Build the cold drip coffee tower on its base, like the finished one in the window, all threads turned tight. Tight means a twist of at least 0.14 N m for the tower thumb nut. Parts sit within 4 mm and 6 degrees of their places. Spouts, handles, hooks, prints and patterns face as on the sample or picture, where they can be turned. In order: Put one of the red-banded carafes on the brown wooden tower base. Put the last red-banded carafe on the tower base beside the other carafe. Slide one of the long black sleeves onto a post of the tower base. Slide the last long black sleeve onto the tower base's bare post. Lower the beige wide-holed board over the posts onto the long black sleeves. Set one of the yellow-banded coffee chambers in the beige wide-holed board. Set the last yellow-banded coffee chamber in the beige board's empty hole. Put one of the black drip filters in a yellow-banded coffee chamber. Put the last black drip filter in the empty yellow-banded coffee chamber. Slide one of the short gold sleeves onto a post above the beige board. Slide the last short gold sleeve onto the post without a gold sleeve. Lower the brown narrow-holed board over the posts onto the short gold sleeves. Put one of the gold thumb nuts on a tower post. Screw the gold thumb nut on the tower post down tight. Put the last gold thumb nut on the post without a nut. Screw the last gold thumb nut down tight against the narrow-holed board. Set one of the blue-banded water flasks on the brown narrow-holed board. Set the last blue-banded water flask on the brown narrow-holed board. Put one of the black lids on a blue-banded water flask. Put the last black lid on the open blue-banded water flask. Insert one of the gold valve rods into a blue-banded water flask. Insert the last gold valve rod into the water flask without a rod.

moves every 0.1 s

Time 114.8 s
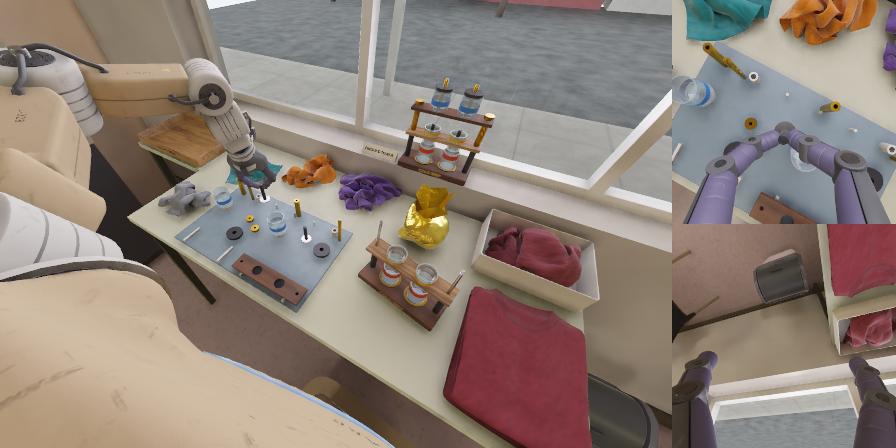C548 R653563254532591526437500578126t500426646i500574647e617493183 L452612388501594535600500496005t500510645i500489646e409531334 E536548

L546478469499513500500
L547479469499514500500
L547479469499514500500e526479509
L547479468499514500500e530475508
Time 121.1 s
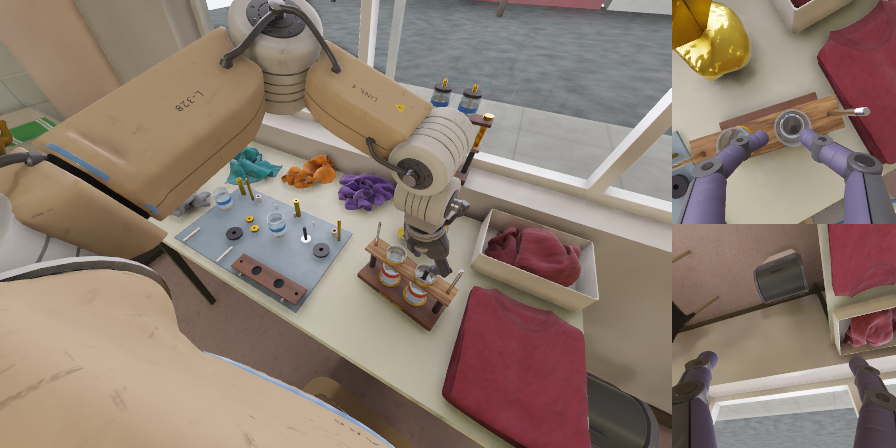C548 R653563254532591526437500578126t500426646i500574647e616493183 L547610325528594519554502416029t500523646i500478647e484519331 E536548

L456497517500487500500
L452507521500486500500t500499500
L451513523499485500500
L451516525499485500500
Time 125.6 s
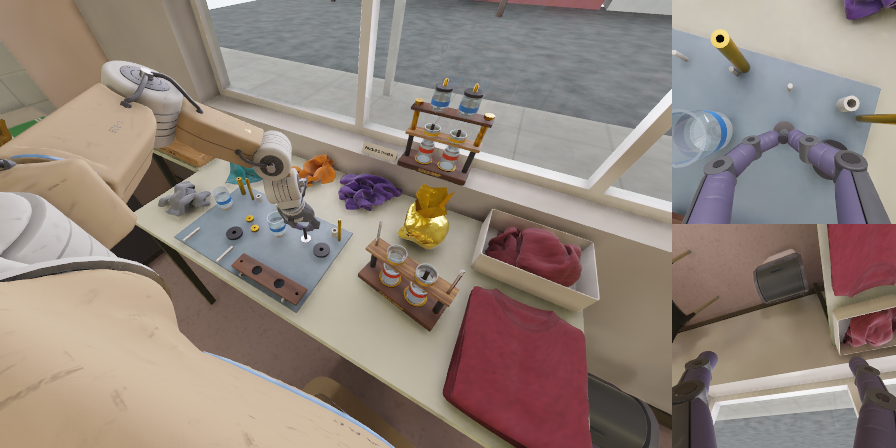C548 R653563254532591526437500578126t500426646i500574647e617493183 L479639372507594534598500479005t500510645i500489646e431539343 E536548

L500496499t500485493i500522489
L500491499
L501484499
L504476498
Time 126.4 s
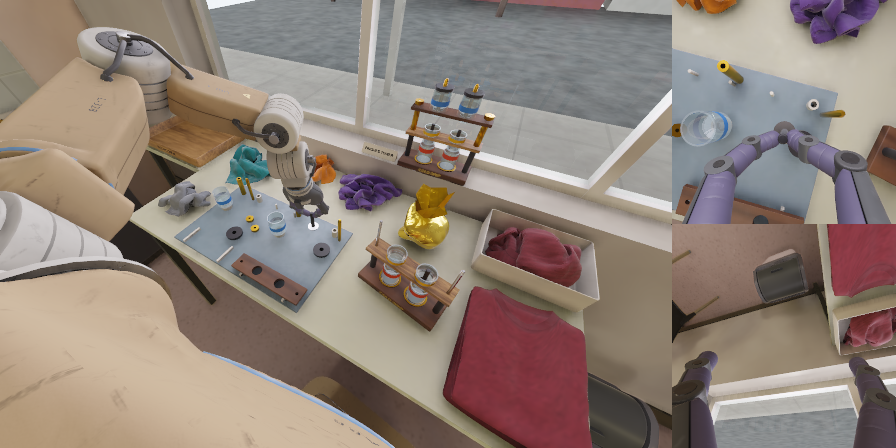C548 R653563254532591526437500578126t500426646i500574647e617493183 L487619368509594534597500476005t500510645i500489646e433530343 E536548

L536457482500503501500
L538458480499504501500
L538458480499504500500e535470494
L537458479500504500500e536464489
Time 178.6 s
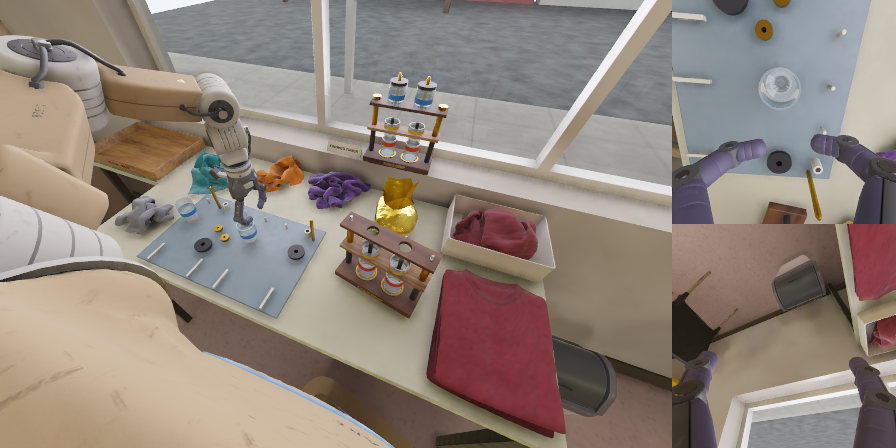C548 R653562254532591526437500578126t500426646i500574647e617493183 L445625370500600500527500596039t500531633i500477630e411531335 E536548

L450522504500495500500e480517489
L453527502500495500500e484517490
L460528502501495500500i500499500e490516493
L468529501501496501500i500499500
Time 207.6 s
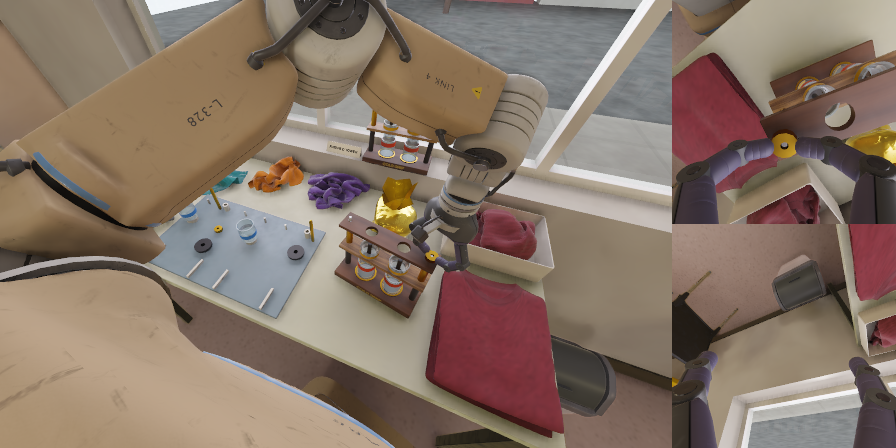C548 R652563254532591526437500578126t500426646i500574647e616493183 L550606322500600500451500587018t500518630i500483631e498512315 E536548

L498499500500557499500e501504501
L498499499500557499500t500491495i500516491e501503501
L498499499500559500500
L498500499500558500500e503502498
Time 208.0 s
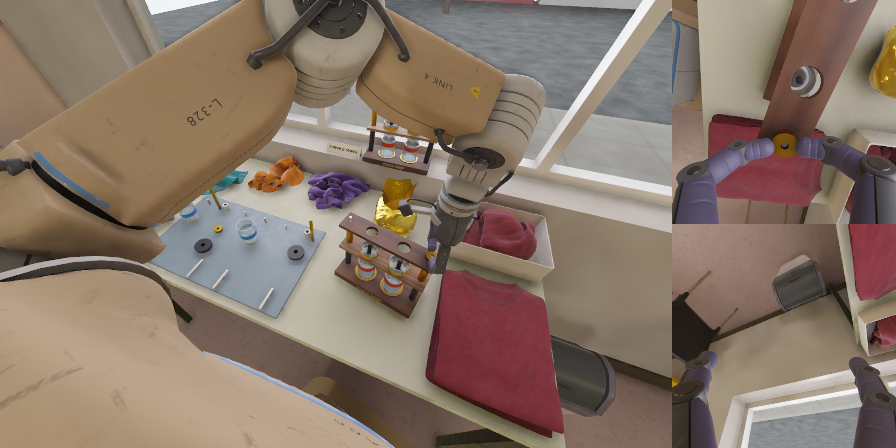C548 R653563254532591526437500578126t500426646i500574647e616493183 L550606322500600500531500595018t500518630i500484631e498512316 E536548

L498500499500557500500e502505500
L498499499500558500500e502504500
L499499499500558500500e502503499
L499500499500558499500e502504500
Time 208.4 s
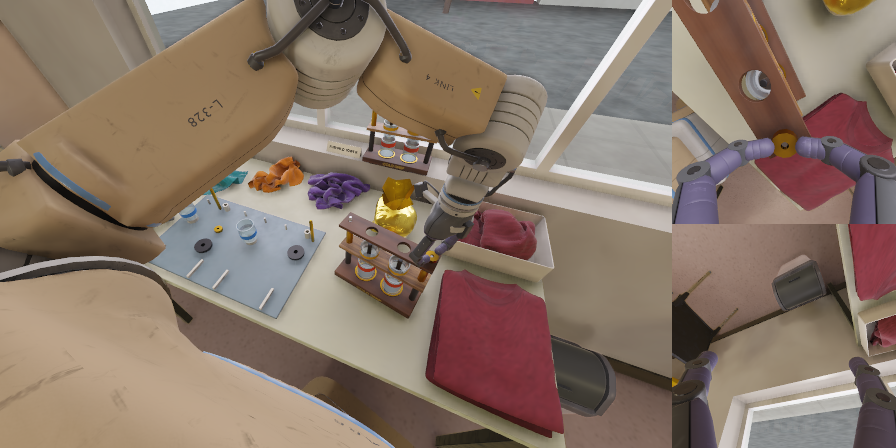C548 R653563254532591526437500578126t500426646i500574647e616493183 L550606322500600500591500541018t500518630i500484631e498513316 E536548

L499500499500558499500
L498499499500558500500e502501498
L499499499500559500500e502503499
L498500499500558500500e502504500
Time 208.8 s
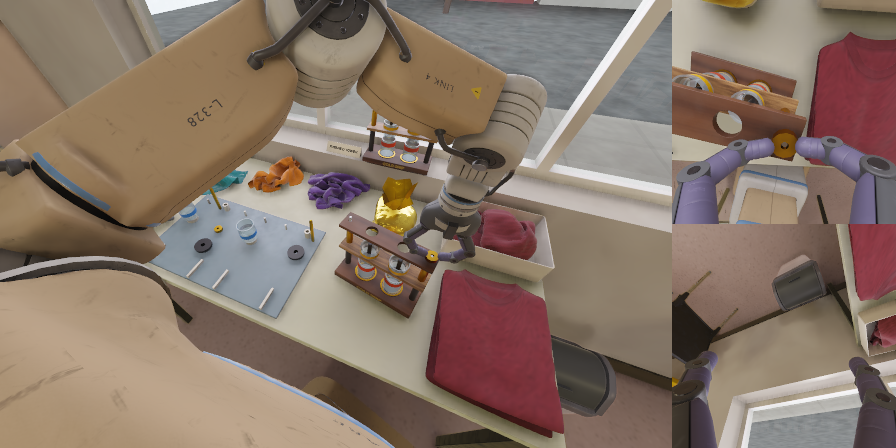C548 R653563254532591526437500578126t500426646i500574647e616493183 L550606322500600500592500461018t500518629i500484631e498513316 E536548

L498500498500558500500e502502499
L498500498500558500500e502503499
L498500498500558500500
L498499498500558500500
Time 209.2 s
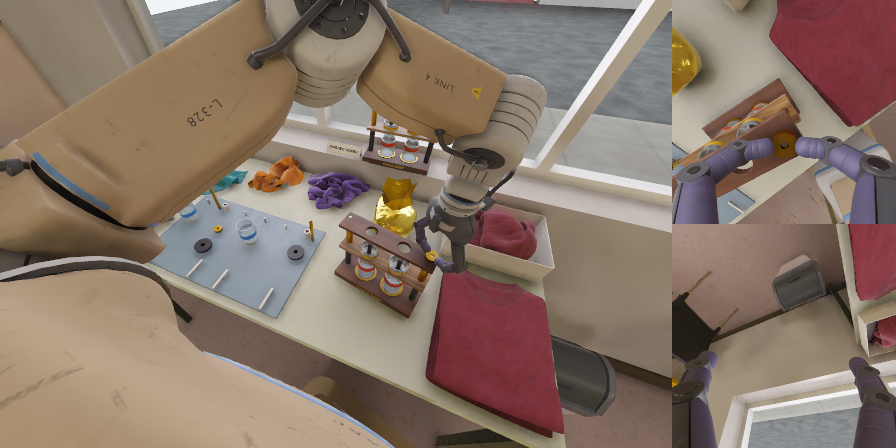C548 R652563254532591526437500578126t500426646i500574647e616493183 L550606322500600500533500406018t500518629i500483631e498512315 E536548

L498499498500555500500t500493497i500513494
L498500499500536500500t500498499i500505498
L498500499500512500500t500501500i500499500
L498499499500481500500t500504500i500497500
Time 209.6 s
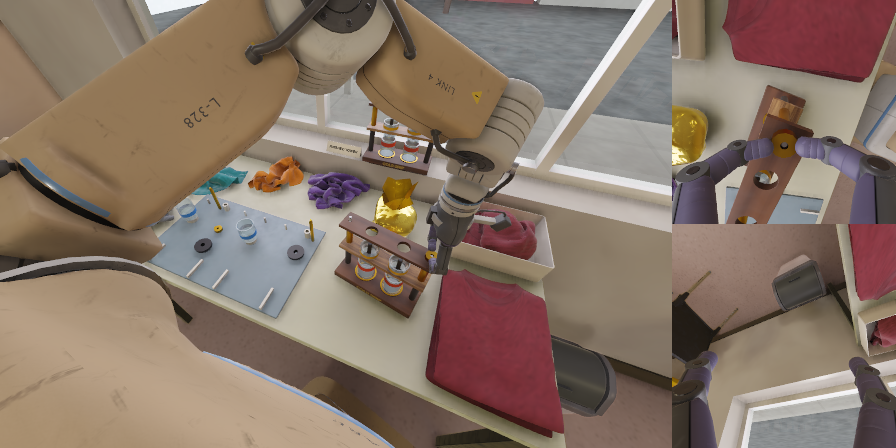C548 R652563254532591526437500578126t500426646i500574647e616493183 L550606322500600500482500402019t500518629i500483631e498509313 E536548

L498499499500456499500t500505500i500496500
L498499499500444499500
L498499500500443500500t500501500
L498499500500442500500
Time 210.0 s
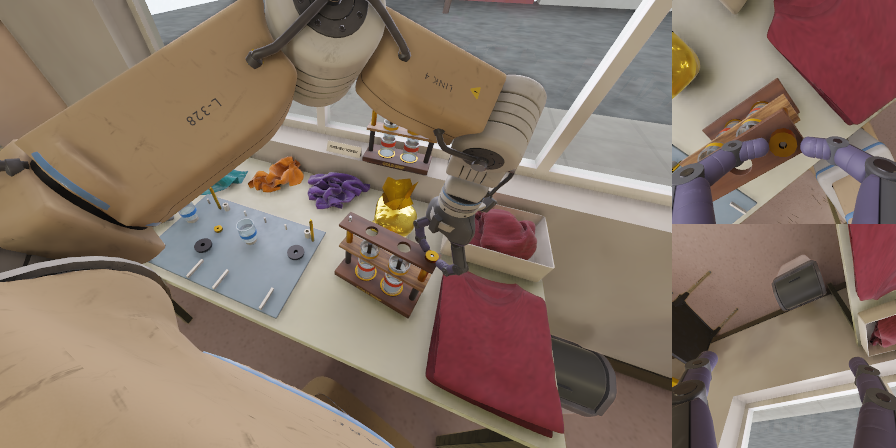C548 R653563254532591526437500578126t500426646i500574647e616493183 L550606322500600500549500413028t500523629i500479631e498513316 E536548

L498499500500441500500
L498499500500442500500
L498499499500443500500
L498499499500443500500
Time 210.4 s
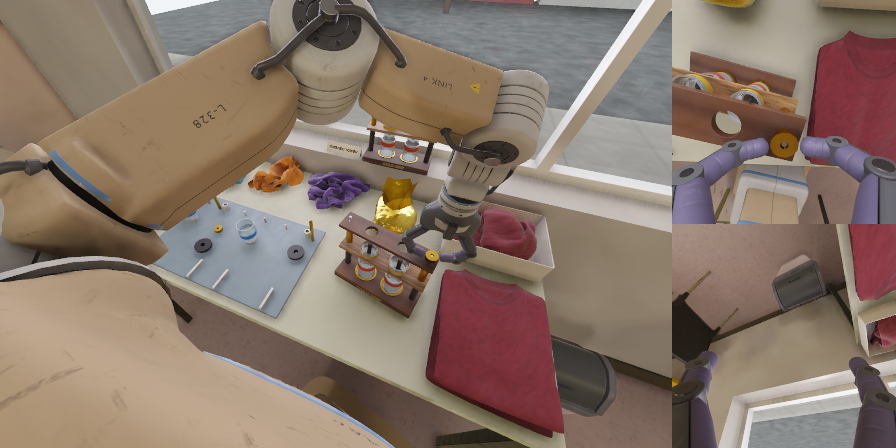C548 R653563254532591526437500578126t500426646i500574647e616493183 L550606322500600500598500480027t500522630i500479631e498518319 E536548

L498499499500443500500e502505500
L498499500500442500500e502500498
L499498500500443500500e503501497
L498499499500442500500e502501498
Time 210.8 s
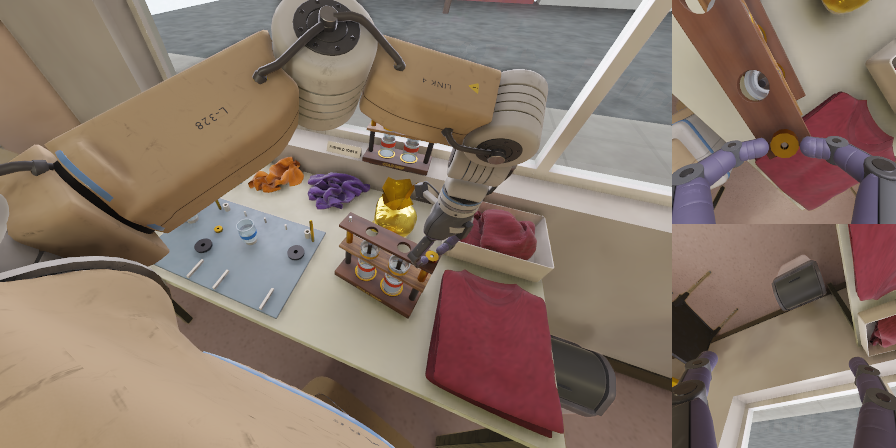C548 R653563254532591526437500578126t500426646i500574647e616493183 L550606322500600500581500558027t500522630i500479631e498519319 E536548

L498499499500442500500e502501498
L498498500500441500500e502501498
L498498500500441500500e502501498
L498499499500442500500e501501499
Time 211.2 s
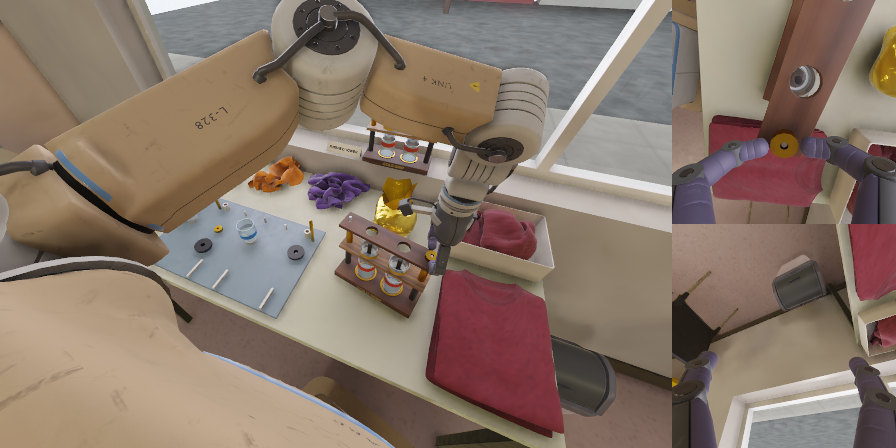C548 R653563254532591526437500578126t500426646i500574647e616493183 L550606322500600500512500599027t500522630i500479631e498519319 E536548

L498499499500442500500e502501498
L498499500500441500500e502501498
L498499500500443500500e502503499
L498499500500442500500e502502499
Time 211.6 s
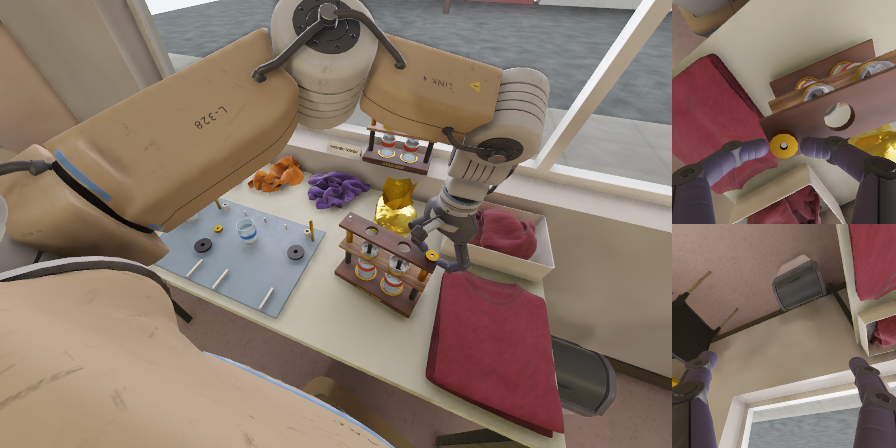C548 R653563254532591526437500578126t500426646i500574647e616493183 L550606322500600500435500576027t500522630i500479631e498519319 E536548

L498499499500442500500e502500498
L499499499500443500500e502501498
L498499499500442500500e501501499
L498498500500441499500
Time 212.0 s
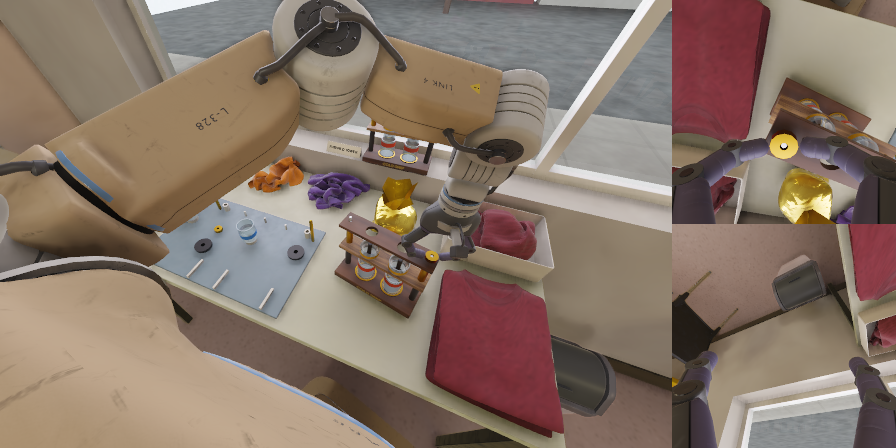C548 R653563254532591526437500578126t500426646i500574647e616493183 L550606322500600500400500502027t500522630i500479631e498519319 E536548

L498498500500442500500t500494501i500506500e501504500
L498499500500443500500
L499499499500446500500e503504498
L498499499500464500500t500500499i500503498
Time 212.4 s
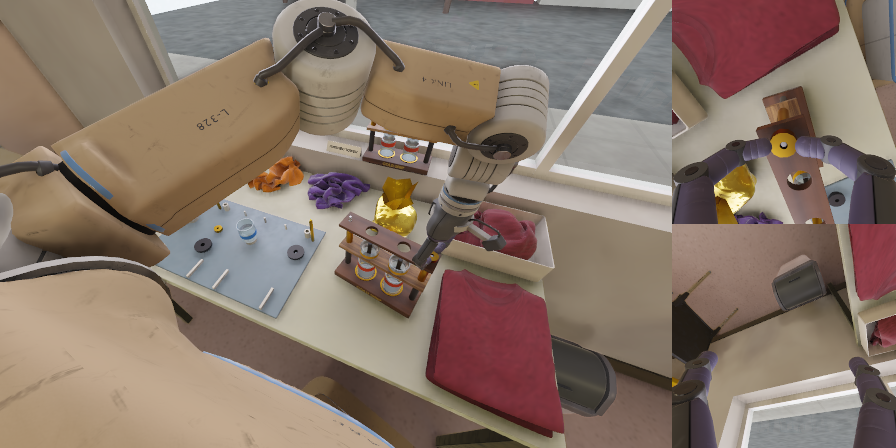C548 R653563254532591526437500578126t500426646i500574647e616493183 L550606322500600500429500429020t500518631i500482632e498521320 E536548

L498499499500484500500t500496496i500510494
Lt500492494i500516490
Lt500491494i500517490
Lt500490495i500517491
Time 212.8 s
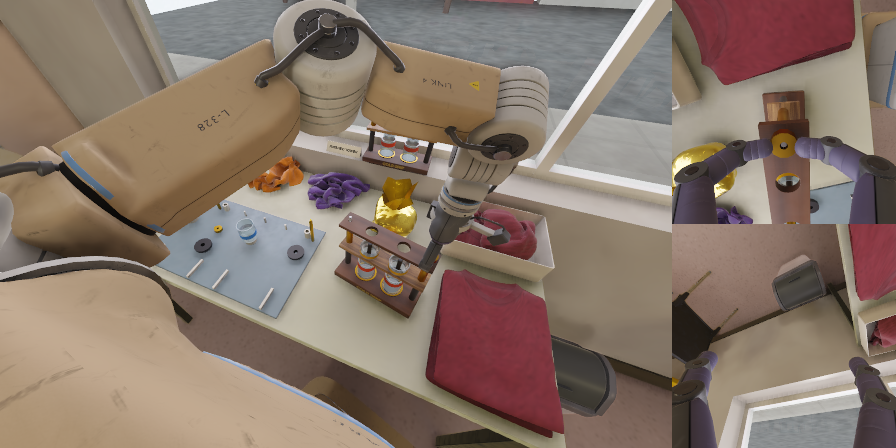C548 R652563254532591526437500578126t500426646i500574647e616493183 L550606322500600500440500420019t500518629i500482630e498521319 E536548

hold
L498499499500504500500i500518491
L498499499500523500500
L498499499500544499500e501489495
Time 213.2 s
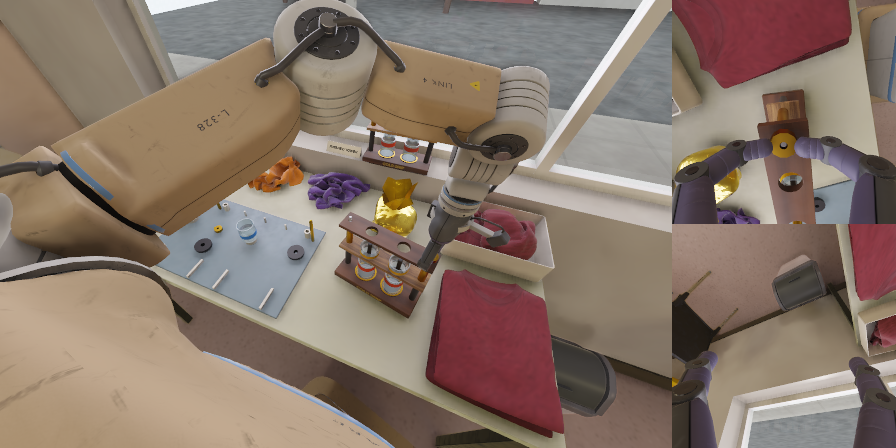C548 R653563254532591526437500578126t500426646i500574647e616493183 L550606322500600500430499428019t500517629i500482631e498520319 E536548

L498499499500555499500
L498499499500557500500
L498499499501557500500
L498499499501559500500
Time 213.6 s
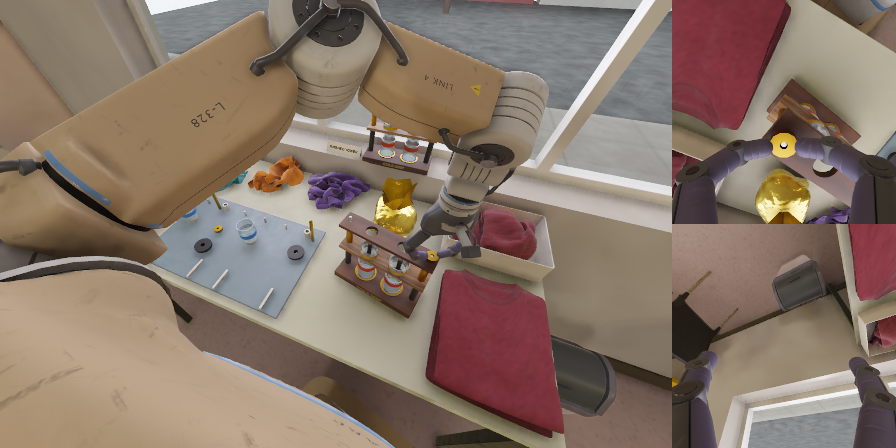C548 R653563254532591526437500578126t500426646i500574647e616493183 L550606322500600500400500500019t500518629i500483631e497515317 E536548

L498499499500558500500
L498499499500557500500e503498496
L498500499500558500500e502502499
L498500499500558500500e502503499
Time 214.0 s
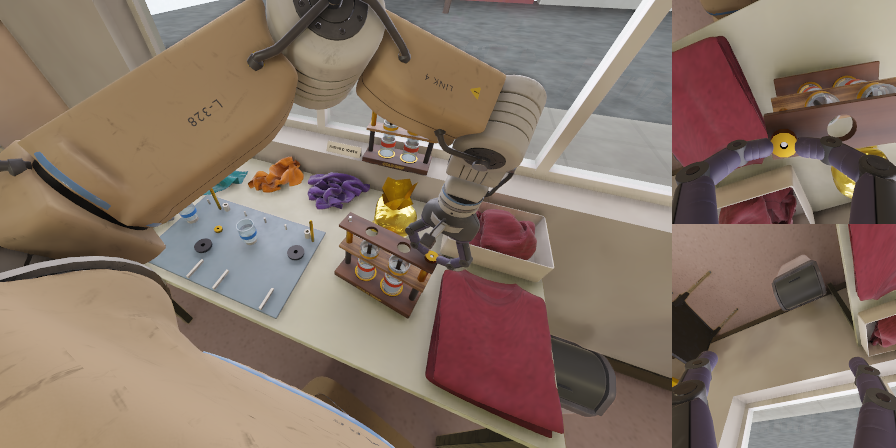C548 R652563254532591526437500578126t500426646i500574647e616493183 L550606322500600500433500575019t500518629i500483631e498513316 E536548

L498500499500558500500e502502498
L498500499500558500500e502503499
L498500499500557500500e502504500
L498500499500559500500e502503499
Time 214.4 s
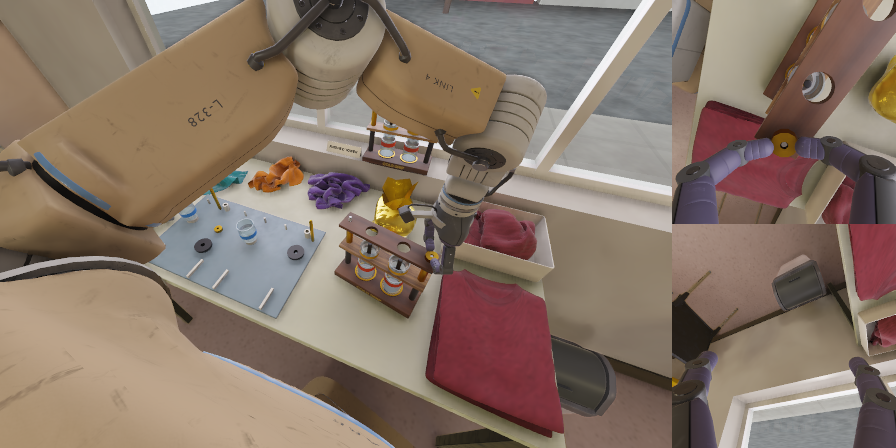C548 R652563254532591526437500578126t500426646i500574647e616493183 L550606322500600500511500599019t500518629i500483631e498513316 E536548

L498500499500557500500
L498499499500558500500e502502499
L498499499500558500500e501504501
L498500500500557500500e501503500
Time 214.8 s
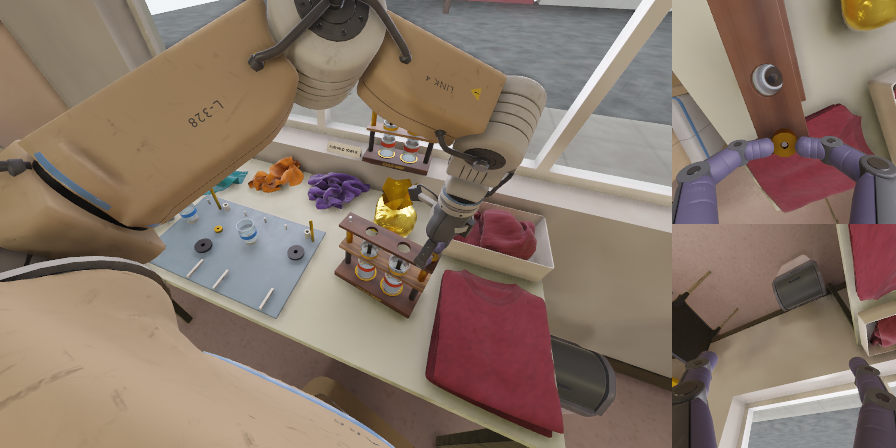C548 R653563254532591526437500578126t500426646i500574647e616493183 L550606322500600500581500559018t500518630i500483631e498513316 E536548

L498500500500558500500e502503499
L498500499500559500500e501503500
L498500499500558499500t500491495i500516491
L498500499500558500500e502503499
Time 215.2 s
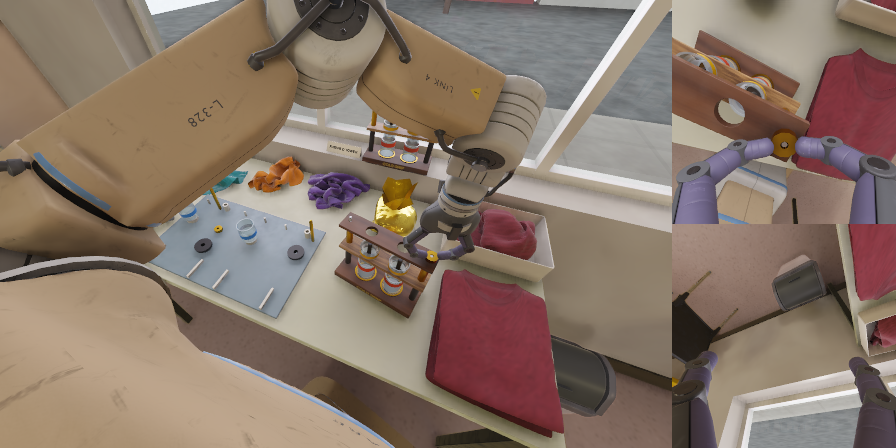C548 R653563254532591526437500578126t500426646i500574647e616493183 L550606322500600500598500481019t500518630i500483631e498512316 E536548

L498500499500558500500
L499500499500558500500e502504500
L498500499500559500500e502504500
L498500499500559500500
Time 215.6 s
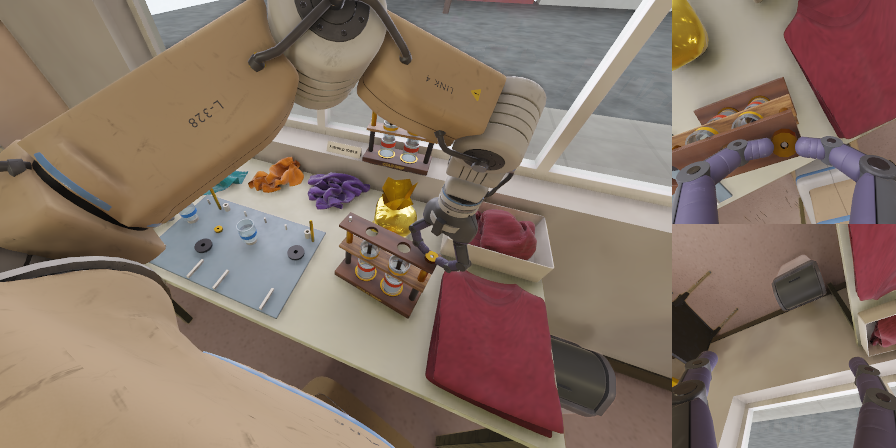C548 R653563254532591526437500578126t500426646i500574647e616493183 L550606322500600500552500414019t500518630i500483631e498513316 E536548

L498500499500559500500
L498500499500553500500t500493496i500513493
L498500499500536500500t500497499i500505498
L498500499500511500500t500501500i500499500
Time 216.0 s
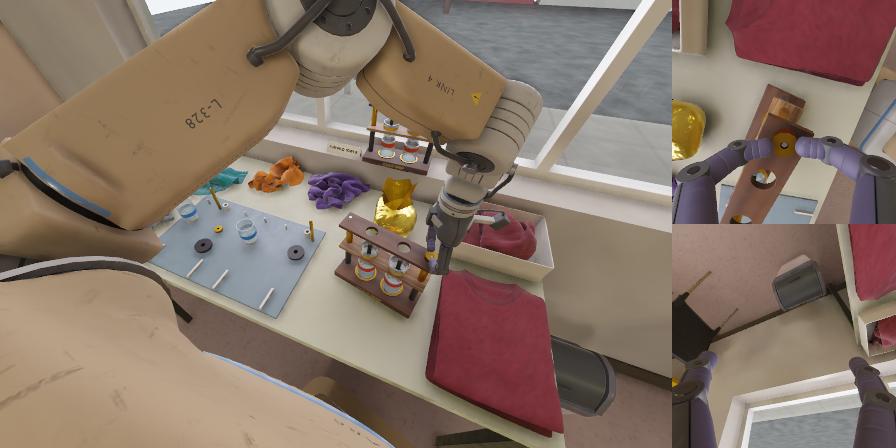C548 R653563254532591526437500578126t500426646i500574647e616493183 L550606322500600500483500402019t500518629i500483631e498510313 E536548

L498499499500481499500t500504500i500497500
L498499499500456499500t500505500i500496500
L498499499500444500500
L499499500500442500500t500501500
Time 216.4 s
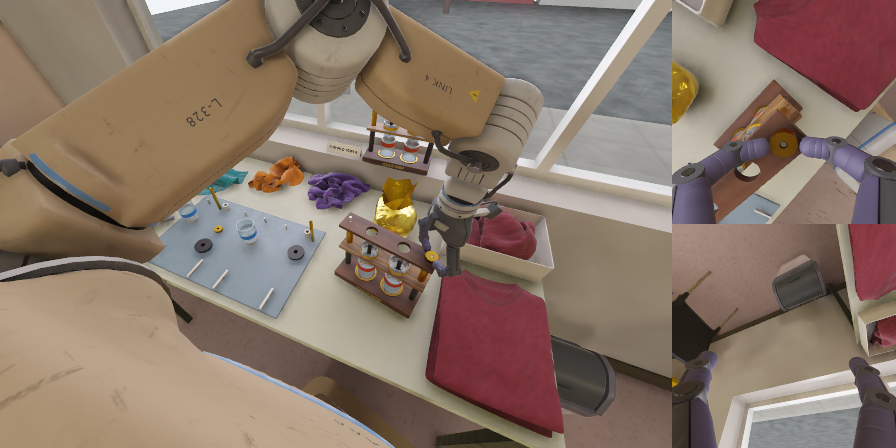C548 R653563254532591526437500578126t500426646i500574647e616493183 L550606322500600500531500405027t500523629i500479631e498512316 E536548

L499499500500442500500i500498500
L498499500500441500500i500499500
L498499500500441500500
L498499499500442500500
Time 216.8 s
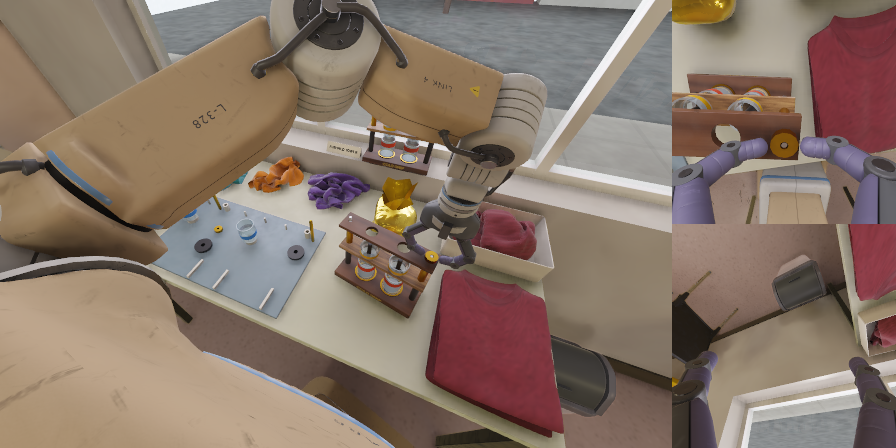C548 R653563254532591526437500578126t500426646i500574647e616493183 L550606322500600500591500459028t500522629i500478631e498517318 E536548

L498499499500442500500
L498499499500443500500e502504499
L498498500500442500500
L498498499500442500500e502501498
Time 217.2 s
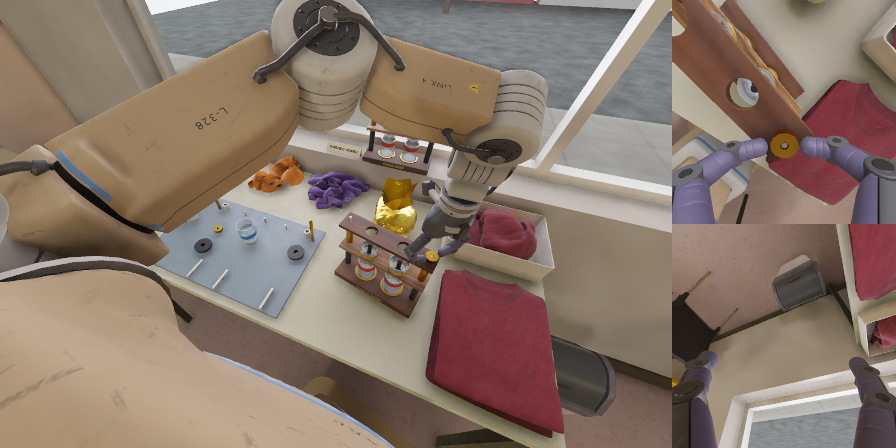C548 R653563254532591526437500578126t500426646i500574647e616493183 L550606322500600500591500540028t500522629i500478631e498520319 E536548

L498499499500443500500e502500498
L498499500500443500500e502498497
L498499500500442500500
L498499500500441500500e502503499
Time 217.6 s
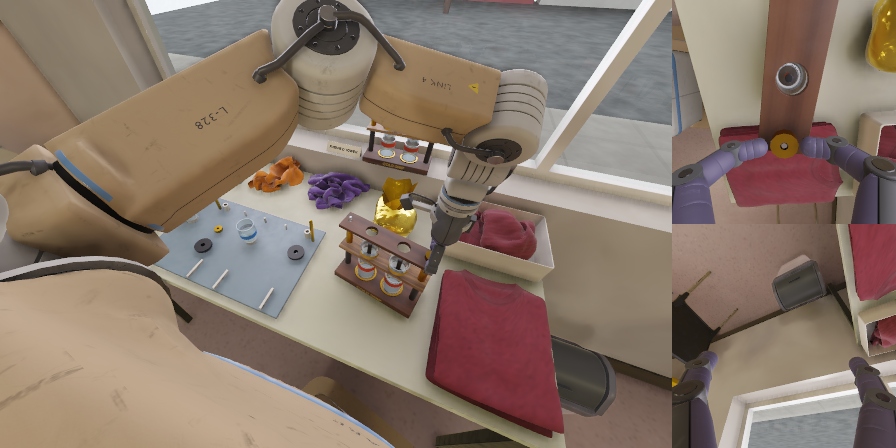C548 R653563254532591526437500578126t500426646i500574647e616493183 L550606322500600500533500595028t500522629i500478631e498520319 E536548

L498499499500442500500e502500498
L498499499500443500500e502498497
L498499499500441500500
L498498500500441500500e502503499
